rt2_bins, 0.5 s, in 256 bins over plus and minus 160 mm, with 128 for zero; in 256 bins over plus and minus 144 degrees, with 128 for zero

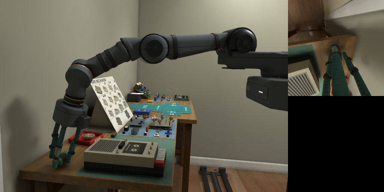R 783 136 30, 28 -4 -96, 74 64 19, 49. Base. Camera 399 845 350, 14 -98 -13, -99 -15 3

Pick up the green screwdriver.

0 129 128 126 128 128 128 227 128 128 128
